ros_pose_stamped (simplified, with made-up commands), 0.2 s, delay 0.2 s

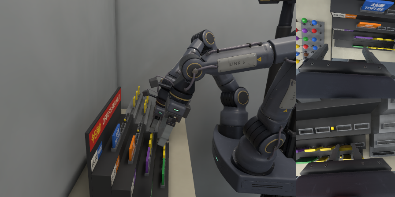R 475 18 133, 34 0 -94, 0 -100 0, 35. L 424 333 274, 34 0 -94, 0 -100 0, 107. Base. Camera 421 1008 620, 7 -94 -33, -100 -8 2
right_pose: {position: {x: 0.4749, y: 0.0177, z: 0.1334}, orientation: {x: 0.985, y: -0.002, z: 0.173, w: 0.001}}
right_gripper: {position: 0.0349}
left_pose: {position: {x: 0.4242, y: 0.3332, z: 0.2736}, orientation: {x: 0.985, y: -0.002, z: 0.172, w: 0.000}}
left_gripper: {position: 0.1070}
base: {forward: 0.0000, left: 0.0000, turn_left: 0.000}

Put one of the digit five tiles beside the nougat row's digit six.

right_pose: {position: {x: 0.4758, y: 0.0171, z: 0.1266}, orientation: {x: 0.985, y: -0.002, z: 0.173, w: 0.001}}
right_gripper: {position: 0.0271}
left_pose: {position: {x: 0.4241, y: 0.3332, z: 0.2736}, orientation: {x: 0.985, y: -0.002, z: 0.172, w: 0.000}}
base: {forward: -0.0001, left: -0.0002, turn_left: 0.000}
